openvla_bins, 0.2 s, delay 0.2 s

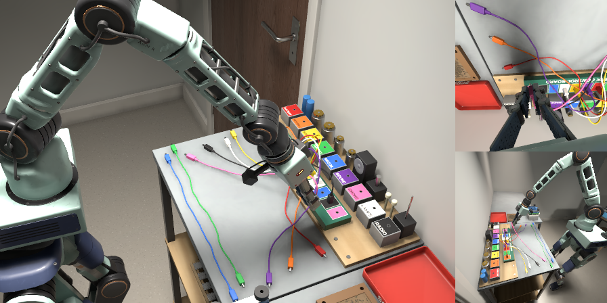R 184 107 1223, 43 58 69, -51 -47 72, 11. Base. Camera 1009, 0 -74 -67

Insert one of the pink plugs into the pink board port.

146 129 138 141 139 132 0 128 128 128
